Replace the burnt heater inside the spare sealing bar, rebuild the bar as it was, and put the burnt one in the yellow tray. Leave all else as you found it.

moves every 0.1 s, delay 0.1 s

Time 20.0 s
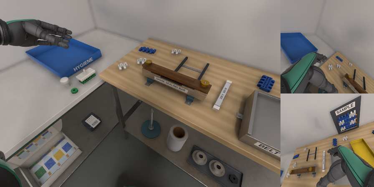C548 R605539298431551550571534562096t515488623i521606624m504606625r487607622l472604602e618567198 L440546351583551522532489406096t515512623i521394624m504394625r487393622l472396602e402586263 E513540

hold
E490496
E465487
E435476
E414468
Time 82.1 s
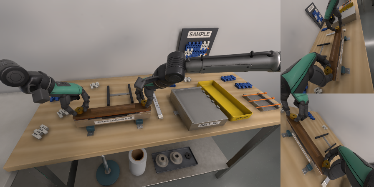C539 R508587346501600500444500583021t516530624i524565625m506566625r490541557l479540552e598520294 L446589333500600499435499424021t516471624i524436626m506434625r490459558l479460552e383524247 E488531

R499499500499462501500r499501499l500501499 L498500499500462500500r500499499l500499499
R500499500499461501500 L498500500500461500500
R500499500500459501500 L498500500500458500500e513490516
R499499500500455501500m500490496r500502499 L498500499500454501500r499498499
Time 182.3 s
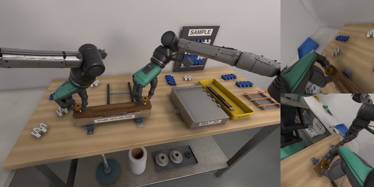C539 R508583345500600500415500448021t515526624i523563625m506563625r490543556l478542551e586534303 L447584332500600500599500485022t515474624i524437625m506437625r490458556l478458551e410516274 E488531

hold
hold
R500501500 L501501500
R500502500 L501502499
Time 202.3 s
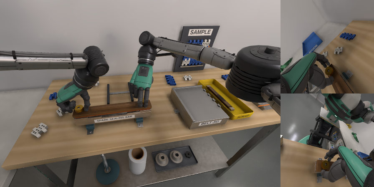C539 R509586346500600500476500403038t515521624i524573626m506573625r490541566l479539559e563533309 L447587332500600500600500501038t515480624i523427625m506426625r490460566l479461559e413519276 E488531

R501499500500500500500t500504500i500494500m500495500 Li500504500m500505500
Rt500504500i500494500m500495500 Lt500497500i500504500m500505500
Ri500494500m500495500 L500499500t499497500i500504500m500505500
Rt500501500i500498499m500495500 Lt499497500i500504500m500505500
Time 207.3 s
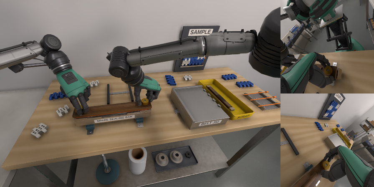C539 R509586346500600500577500564037t515520625i524571626m506571625r490541558l478541552e567515305 L446587333499600501419499559036t515479625i524427625m506428625r490458558l478459553e403535272 E488531

R501500498500444501500r500500502l500500503 L501499498499442498500m500501500r500500504l500500503
R501500499500444500500r500500502l500501503e548504481 L501499499499443498500r500500502l500500502
R500499500500446501500r500500502l501500502 L501499499500445498500r500500502
R500500499500449501500r500500502l501500502e537510481 L501499499500448498500m500501500e483486470
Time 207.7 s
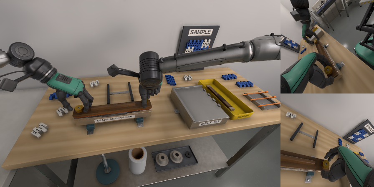C539 R509586346501600500506500600038t515520625i524573626m506573625r490541562l478540557e587514299 L446587332498600500402499481039t515480625i524426626m506426625r490459563l478460558e387533256 E488531

R500499500500453501500r500500502 L501499499500452498500r500500502l501500501
R500499500500456501500r500500502l500500501 L501499499500456499500r500501501
R501500501500458501500 L501500499500458499500r500501501
R501500502500459502500 L500500500500459499500l500501501
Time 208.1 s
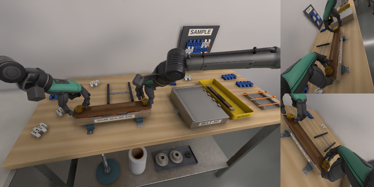C539 R509586345502600500440501580038t515520625i524573626m506573625r490541565l479540559e599518293 L446587332499600500437499422038t515480625i524426626m506427625r490459565l479460559e382527246 E488531

R500499502499460502500r500499501 L500499501500459499500
R499499501499459501500 L500499501500458500500
R500500500500456500500 L500499501500456500500
R500500500501454501500 L501500501500454500500
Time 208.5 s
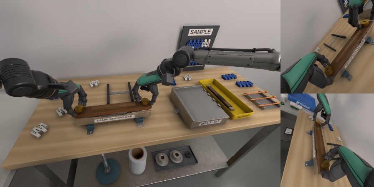C539 R509585346501600500406501534038t515520625i524573626m506573625r490540566l478539560e600525293 L446587332500600500492500400038t515480625i524426626m506427625r490460566l479461560e384524248 E488531

R500500501500450501500e472513519 L501500501500449500500e525492536
R499500501500446500500 L500500500499445500500
R499499500500443500500 L500499501499444501500e538496540
R499501500500443500500 L500501500499443500500
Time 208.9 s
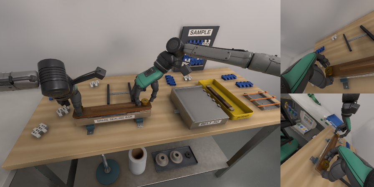C539 R509586346500600500407501463038t515520625i524573626m506573625r490540566l478539560e589532301 L446587332501600500560500420038t515480625i524426626m506427625r490460566l479461560e393522261 E488531

R500500500500443500500e445502518 L501500500499443500500e541500532
R500500500500445500500 L501501499499444500500e542489527
R500499500500462499500 L501499499499461501500e532487517
R500499500501483499500 L501498499499483501500
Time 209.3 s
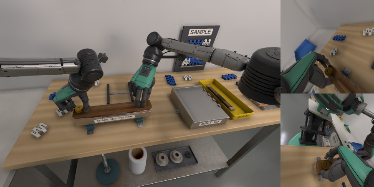C539 R509586346499600500463499407038t515520625i524573626m506573625r490540566l478539560e568533308 L447587332501600500599499488038t515480625i524426626m506427625r490460566l479461560e409521274 E488531

hold
hold
R500500500500500498500t500503500i500496500m500498500 L500499500t500498500i500503500m500501500e501495499
Rt500507500i500493500m500495500 Lt500494500i500507500m500505500e502492499
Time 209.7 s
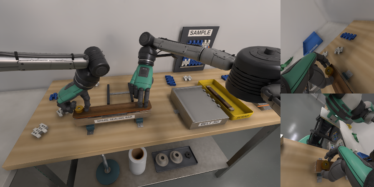C539 R509586346499600500477500403038t515520625i524573626m506573625r490540566l478539560e564533309 L447587332500600500600500503038t515480625i524426626m506427625r490460566l479461560e413520277 E488531

Ri500493500
Rt500506500i500493500m500495500 Lt500495500i500507500m500505500e502494499
Rt500501500i500493500m500495500 L500498501t500495500i500507500m500505500
Ri500497499m500495500 Lt500500499i500507499m500505500
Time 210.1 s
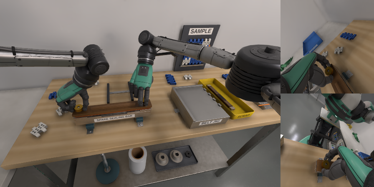C540 R509585346501600500477500403027t515525625i524567626m506568625r490540566l478539560e563532309 L447586332500600499600500503028t515475625i524433626m506431625r490460566l479461560e414516276 E488531

Rm500495500 Li500502499m500505500
R500500500500504500500m500497500 L500500500500504499500m500505500
R501500500500523500500t501509498i499493499m500498499r500500499l500500499 L500500500500523500500m500505500
R501500500501544499500t502515496i499490498m500495497r500500497l500500497 L500500499500543500500t501495499i499504499m500501499l500500499
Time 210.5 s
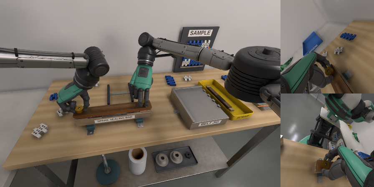C539 R509586346501600500477500403024t514525625i524565626m506564626r490540566l478539560e564533309 L447587333500600500600500502024t515476624i524436626m506437625r490460566l479461560e414516276 E488531

R501500500500555499500t502519495i498488497m500493496l501500497e553498487 L501500499500554500500t501489498i499507499m500502498r500500498l500499498
R501500500500557500500t503519494i498488496m500492496r500500497 L501500499500556500500t501483496i499509497m500504497r500500497l501500497
R501499499500557501500t504519495r500500497l501501498e553493478 L500500499500557500500t501484496i498511497m500506497r500500497l501499497
R501499499500557501500l501500498 L500499499500556500500i498512496m500507497r500500497
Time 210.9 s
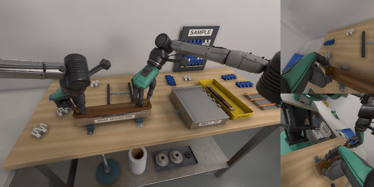C539 R509586346502600500419502442021t513527624i524563626m506564625r490540563l479539557e583532304 L446587333500600499577500436021t515473624i524436626m506438625r490460564l479461558e401514266 E488531

R501499499500555501500t505518495r500500497l500500498e538486476 L500499498500553500500i498512497r500500497l501500498e469508464
R501499499500552501500r500500497l500500498e528480479 L500500498501551500500r500500497l500500498
R501499498500547500500 L500500498501547500500r500500497l500500498
R501499498501542500500r500501497l500501498 L500500498500542500500
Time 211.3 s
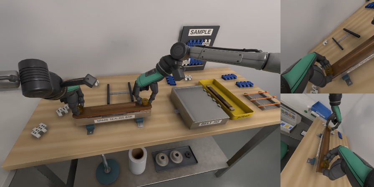C539 R509586346501600499400501508021t513527624i524563626m506564625r490540560l479540555e599526295 L446587332499600499518499402021t515472624i524435626m506438625r490460561l479460556e388517251 E488531

R501500498501540500500e502476492 L500500498499539500500t501487497r500499497l500499498
R501500498500540500500e495473496 L499500498499538499500
R501500497500539499500r500501499l500501498 L499500498500538499500
R500500498500540499500 L499500498500539500500i498514496m499508497r499499499l500499498e498526505
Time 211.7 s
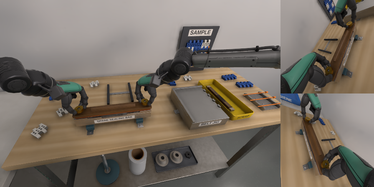C539 R509586346500600499428501569021t514528624i525564626m506564625r490540557l478541552e600517291 L446588333499600500452500412021t515472624i524435626m506437625r490459558l479460553e384521246 E488531

R500500498500544499500 L499500498499543500500e502535514
R500500498501549499500t505518495i498487496r499502499e469486514 L499500498498548500500
R500500499501553499500 L499500498498552500500r500499499
R500500499500555499500e452488518 L498500498499555500500
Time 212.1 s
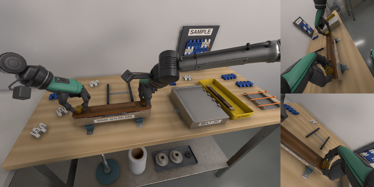C539 R509586346499600499482501598021t514528624i525564626m506564625r490542556l478542551e591511295 L446587333499600501410500457020t514472624i525435626m506437625r490459557l478459551e384531251 E488531

R500500499500557499500 L498500498499557500500
R499499500500557498500 L498500499499557501500
R499499500500557498500e450505514 L498500499498557501500e544498540
R499499500500557498500 L498500499498556501500
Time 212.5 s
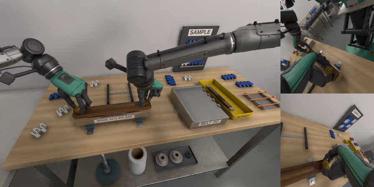C539 R509586346498600500550501587021t515527625i525563626m506562624r490543556l478542551e572510302 L447587333500600502403500526020t513472624i525436626m506437625r490458556l478459551e397536267 E488531

R499499500500541499500 L498499499498540501500
R499499501500519499500 L498499499499518501500
Lt505486496r500499500
Ri497489497m500495498
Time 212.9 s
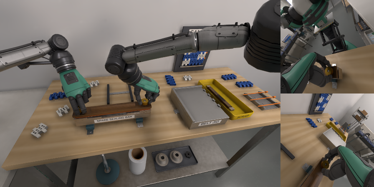C539 R509586346499600500593501537021t514527625i525563626m506562624r490543556l478542551e560513305 L447587333501600501440500580020t513472624i525436626m506437625r490458556l478459551e409535277 E488531

L499500500500500500500
hold
hold
hold
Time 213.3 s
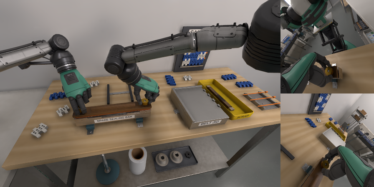C539 R509586346499600500593501536021t514527625i524563626m506563624r490543556l478542551e560513306 L447587333501600502441499581020t514473624i525437626m506438625r490457556l478459551e409535277 E488531

hold
Rt502510498i499494498m500497499 L498500500499499501500t502493498i498506498m500504499
Rt500501500i500500501m500499500 L497500500498499501500t499500500i500501500m500501500
Rt500499500i500501500m500501500 Lt500501500i500499500m500499500
Rt500499500i500502500m500502500 Lt501502500i500499500m500499500
Rt500499499i500502499m500503499 Lt501502500i500498500m500498500
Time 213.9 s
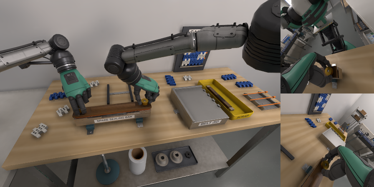C539 R509586346499600501593500536025t514524625i524564627m506564625r490543556l478542551e560513305 L447587333501600501441500581024t513474624i525435626m505436626r490457556l478459551e410535277 E488531

R499500500500496500500t501498500i500503500m500503500 L498500500499496501500t501503500i500498500m500498500
R500500500500477500500t501493499i500510499m500508500r500499504l500499503 L499500499499477500500t501507500i500490499m500491499r500501502l500500502
R501500499500457500500t501495500i500508500m500507501 L499500499500456500500t501505500i499491498m501491499r500502506l500501503e465501476
R500499498500446501500t501498500r500498507l501498506e542490489 L499499498500445499500t501503500i499494499r500501505l501502506
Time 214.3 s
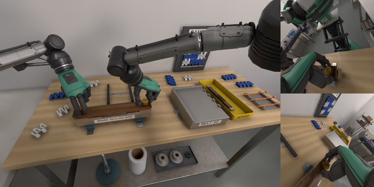C539 R509586346499600500583500556035t514520624i524570626m506569625r490542558l478541552e562512305 L446588333500600501425499566034t514479624i525428626m505430625r490458557l478459552e407535275 E488531

R500499498500444501500l501499503 L500498498500443499500i499500500m501498500r500501503
R501500499500444501500m500501500r500500504e549500484 L500499498499442498500m500501500r500500502l500500503e462496458
R501500499500444501500t500501500r500500502l500500502 L500499499500443498500r500500502l500500502
R500499500500446501500r500500502e544510482 L501499499500445498500r500500502l500500502
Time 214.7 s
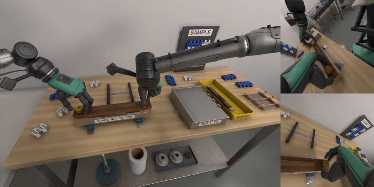C539 R509586346499600499517501599039t515520625i524574626m506573625r490541564l478540556e581510300 L446588333499600500400499491039t515480624i524426625m506426625r490459562l478460557e391534260 E488531

R500500500500449501500 L501499499500448498500r500500502
R500500500500453501500r500500502l500500502e527509486 L501499499500452498500r500500502
R501500500500457501500 L501499499500456499500l500500501
R500499501500458501500l501500501 L501499500500458499500r500501501
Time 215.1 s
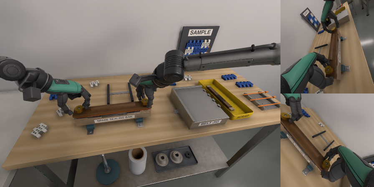C539 R509586346500600499454501589039t515520624i524574626m506573625r490541565l478540558e596514293 L446588332499600500426499433039t515480624i524426625m506427625r490459564l478460559e383530247 E488531

R500500502500460501500e511521499 L500500500500459499500r500501501
R500499502500461502500 L500500500500460500500
R500500501499460501500e500529507 L501500501500460500500
R500500501500456501500 L501499501500456500500
